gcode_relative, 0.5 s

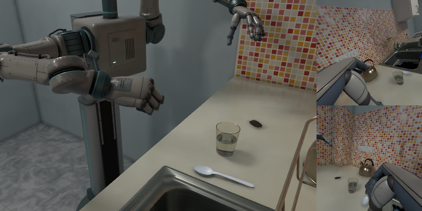R 592 -243 202, 2 66 -75, 84 40 37, 0, tips 22 45 80, 18 50 119, 6 36 87, -9 32 78, -19 32 71. L 547 196 287, 22 -44 -87, -91 22 -34, 93, tips 15 10 122, 21 -103 119, 4 -105 123, -13 -106 119, -28 -102 98. Camera 1051 -658 502, -66 61 -44, 68 73 0

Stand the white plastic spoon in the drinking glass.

T1 G91 G1 X41.5 Y39.7 Z-56.7 A-5.8 B-16.4 C-5.7 S0.0
